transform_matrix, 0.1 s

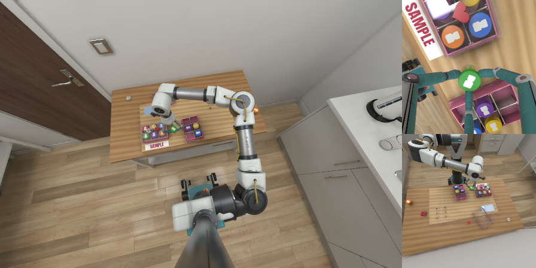R 525 91 83, 0 0 -100, 61 -79 0, 36, tips 0 -23 198, 21 13 199, -21 12 199. Base. Camera 147 -15 898, 35 -7 -93, -21 -98 0
matrix: 0.790 0.613 0.000 0.525 0.613 -0.790 0.004 0.091 0.003 -0.003 -1.000 0.083; gripper: 0.036; thumb: 0.000 -0.023 0.198; index: 0.021 0.013 0.199; middle: -0.021 0.012 0.199
base: 0.000 0.000 0.000

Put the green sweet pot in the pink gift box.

matrix: 0.935 0.355 -0.001 0.532 0.355 -0.935 0.001 0.078 -0.001 -0.001 -1.000 0.111; gripper: 0.021; thumb: 0.000 -0.014 0.196; index: 0.008 0.005 0.195; middle: -0.008 0.004 0.195
